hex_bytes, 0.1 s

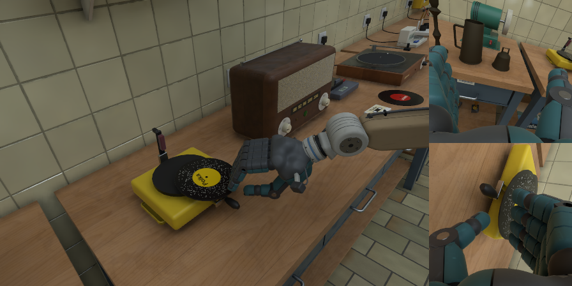R 35 469 553, -82 55 16, -54 -84 10, 33, tips 0 -31 180, 43 27 183, 14 27 183, -14 27 183, -43 27 183. L -146 409 -134, -68 7 73, 69 -27 67, 156, tips 0 97 180, 43 -93 183, 14 -93 183, -14 -93 183, -43 -93 183. Camera 559, -5 53 85, 100 9 0

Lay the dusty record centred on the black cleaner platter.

7EB8B17DB8937BA818C998008008008008008008008008008008008008008008007FF7FE805800800800000800800800800800800800800800800800800800800800
